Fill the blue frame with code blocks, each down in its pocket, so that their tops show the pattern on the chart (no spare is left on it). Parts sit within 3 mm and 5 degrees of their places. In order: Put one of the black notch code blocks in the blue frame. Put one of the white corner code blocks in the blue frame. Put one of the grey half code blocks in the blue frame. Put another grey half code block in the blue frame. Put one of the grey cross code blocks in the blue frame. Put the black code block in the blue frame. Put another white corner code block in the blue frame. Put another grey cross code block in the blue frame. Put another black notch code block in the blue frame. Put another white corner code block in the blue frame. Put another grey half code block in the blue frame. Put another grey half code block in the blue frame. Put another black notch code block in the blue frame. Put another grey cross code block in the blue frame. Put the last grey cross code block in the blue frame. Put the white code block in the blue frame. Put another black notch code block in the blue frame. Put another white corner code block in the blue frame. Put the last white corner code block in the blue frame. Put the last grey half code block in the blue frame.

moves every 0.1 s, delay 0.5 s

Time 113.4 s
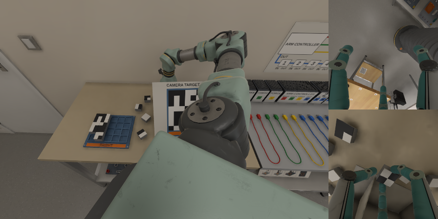C550 R509642403500600500600500503039t500475645i526513646m474513646e562553366 L384562189500600500548500588142t500582647i571459647m429459647e425493132 E438550

R430493464
R433495460
R435496457500501500500
R436497454500502500500
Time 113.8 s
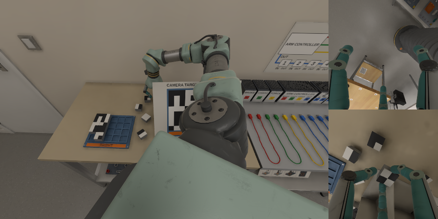C550 R488640397500600500600500501039t500475645i526513646m474513646e551557369 L385562189500600500548500588142t500582647i571459647m429459647e426493132 E438550

R437499452502502500500
R438500450505502500500
R440502448509501500500
R441503447512501500500
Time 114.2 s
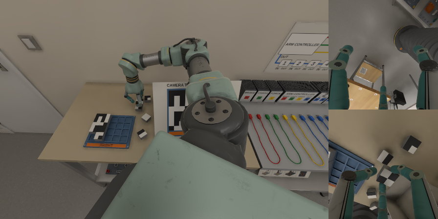C550 R464639385500600500600500500039t500475645i526513646m474513646e533561372 L385562189500600500548500588142t500582647i571459647m429459647e426493132 E438550

R443504448513501500500
R446504452513501500500
R452505456511501500500
R459504462510501500500
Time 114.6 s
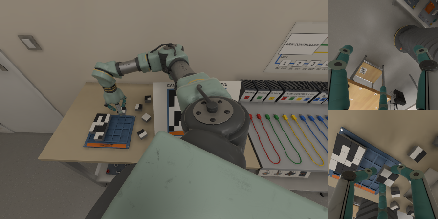C550 R441639369501600503600500497039t500475645i526513646m474513646e513565371 L385562189500600500548500588142t500582647i571459647m429459647e426493132 E438550

R466504468508501500500
R474503475506501500500e462498473
R481503482505500500500e472495479
R487501488e481496485
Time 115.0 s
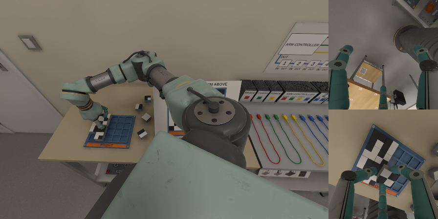C550 R421641352501598518600499496039t500475645i526513646m474513646e489568364 L385562189500600500548500588142t500582647i571459647m429459647e426493132 E438550

R493500492502500501500e486499489
R497500495
R499499498
R500499500500500500500
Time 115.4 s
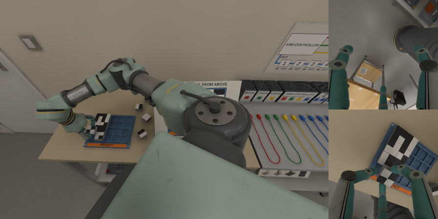C550 R409643341502596527600499495039t500475645i526513646m474513646e473569353 L385563189500600500548500588142t500582647i571459647m429459647e427493132 E438550

hold
hold
R502498500
hold
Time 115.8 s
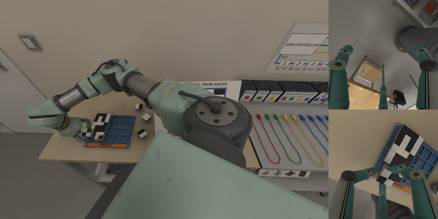C550 R406643339502596530600500495039t500475645i526513646m474513646e467567349 L385562189500600500548500588142t500582647i571459647m429459647e427493132 E438550

R502500500
R503505501
R503511501499501500500
R503515501
R503516501
R503514502
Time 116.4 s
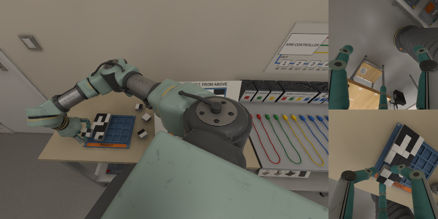C550 R406643339502596530600500495039t500475645i526513646m474513646e467567349 L385562189500600500548500588142t500582647i571459647m429459647e427493132 E438550

R504511502
R503507501
R502504501
R501503500
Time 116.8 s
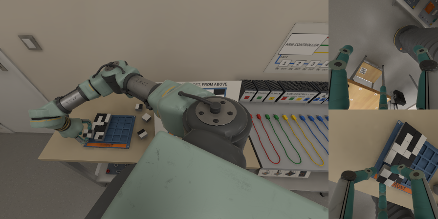C550 R406647339502596529600499494039t500475645i526513646m474513646e467569349 L385562189500600500548500588142t500582647i571459647m429459647e427493132 E438550

R501503500
R501502500
R501501500
Rt500498501i497500499m504500499
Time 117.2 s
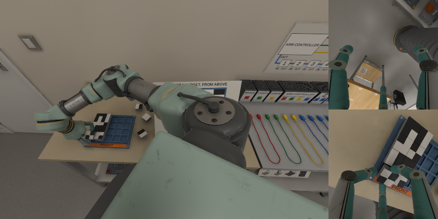C550 R407651339503596529600499494039t500475645i526513646m474513646e468572348 L385562189500600500548500588142t500582647i571459647m429459647e427493132 E438550

R501499500t500492501i502503500m499503500
Rt500487501i507506500m494506500
Ri507506500m493506500
hold
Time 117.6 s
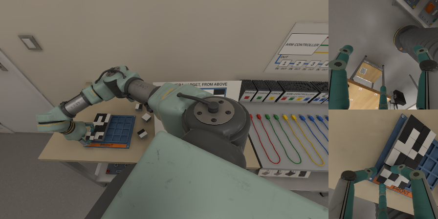C550 R407653339502596529600499494039t500475645i526513646m474513646e468573348 L385562189500600500548500588142t500582647i571459647m429459647e427493132 E438550

Rm498502500
Ri500500501
hold
R501499500i499500500
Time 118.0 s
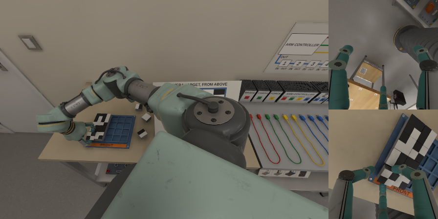C550 R407653339502596529600499494049t500468646i528515646m472515646e467574347 L385562189500600500548500588142t500582647i571459647m429459647e427493132 E438550

hold
hold
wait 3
R502499501
R503499502
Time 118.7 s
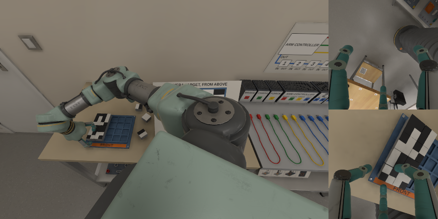C550 R406653339502596529600499494060t500462646i532519646m467520647e467574347 L385562189500600500548500588142t500582647i571459647m429459647e427493132 E438550

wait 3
R501494500
R501489500
R501484500
R503482501
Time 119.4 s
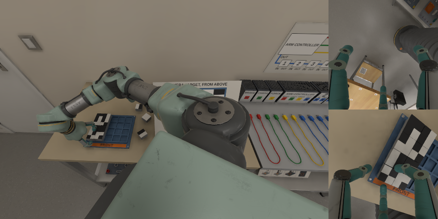C550 R407653340502596529600499494060t500462646i532519646m467520647e468574348 L385562189500600500548500588142t500582647i571459647m429459647e427493132 E438550

R507481506499503501500
R513483513497506502500
R522485523495512504500
R529487531493516505500
R537489540492520505500
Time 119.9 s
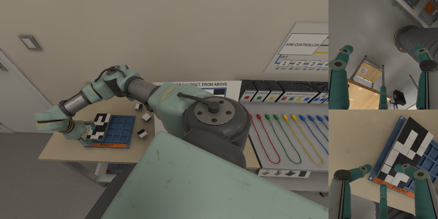C550 R407650339502596529600499494060t500462646i532519646m467520647e468572348 L385562189500600500548500588142t500582647i571459647m429459647e427493132 E438550

R543491547490524505500
R549493553489527505500
R553494557488530505500
R555495558488531504500
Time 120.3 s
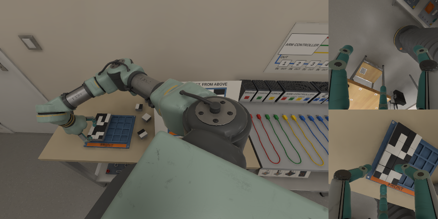C550 R410645343502597526599501488060t500462646i532519646m467520647e472569353 L385563189500600500548500588142t500582647i571459647m429459647e427493132 E438550

R556497559488532503500
R555500559492532502500
R555502558496531501500
R554504557499531500500
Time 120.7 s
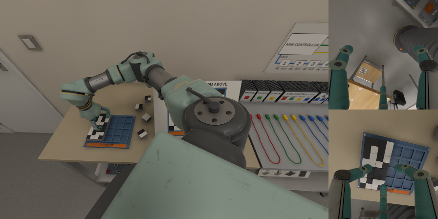C550 R424642358501599515592505461060t500462646i532519646m467520647e491568364 L385562189500600500548500588142t500582647i571459647m429459647e426493132 E438550

R554505556500531500500
R551506554500530500500
R547507549501527500500
R541507542501523500500
